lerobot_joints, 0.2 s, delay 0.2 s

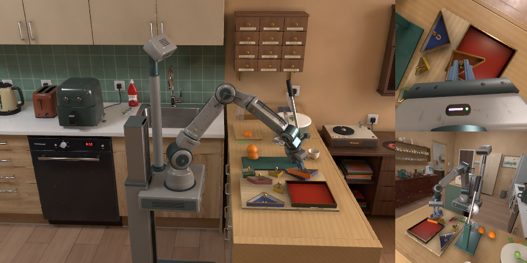R joints -22 33 -30 97 49 42 109, 664 62 148, 36 25 -90, 59 -81 1, 13. Torso joints 545. Base. Camera 319 -1724 1108, -9 91 -40, 100 9 -1
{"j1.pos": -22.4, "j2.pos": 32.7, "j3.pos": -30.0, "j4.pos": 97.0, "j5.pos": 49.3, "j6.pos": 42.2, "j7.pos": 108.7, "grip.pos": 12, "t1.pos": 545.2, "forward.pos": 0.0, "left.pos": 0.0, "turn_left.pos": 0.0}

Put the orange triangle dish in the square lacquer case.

{"j1.pos": -23.8, "j2.pos": 45.6, "j3.pos": -34.9, "j4.pos": 78.1, "j5.pos": 50.1, "j6.pos": 45.8, "j7.pos": 125.9, "grip.pos": 0, "t1.pos": 543.9, "forward.pos": 0.1, "left.pos": 0.0, "turn_left.pos": 0.0}
